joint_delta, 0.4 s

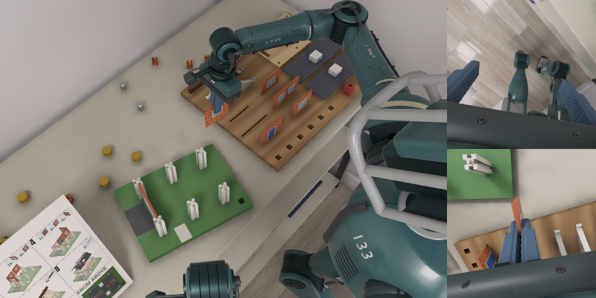R joints 87 73 -86 102 -87 83 -22, 451 -363 143, 9 12 -99, 78 -62 0, 3. L joints 102 52 -79 123 -72 103 -106, 349 187 261, 0 0 -100, 0 -100 0, 110. Torso joints 371. Base. Camera 295 368 1114, 10 -53 -84, -98 -18 0

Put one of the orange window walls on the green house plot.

R547332500427499542644497 L503499502498503502500500 T498 B500500500
